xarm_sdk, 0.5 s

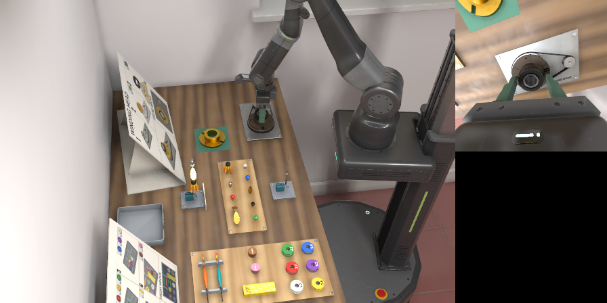R 414 -159 65, 0 0 -100, -3 -100 0, 62. Camera 466 1254 1341, 4 -69 -72, -100 -5 0
arm.set_servo_cartesian([414.1, -159.2, 64.9, 180.0, -0.1, -1.5])
arm.set_gripper_position(476)

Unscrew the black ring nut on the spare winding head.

arm.set_servo_cartesian([414.7, -159.2, 64.6, 180.0, 0.2, 5.0])
arm.set_gripper_position(317)
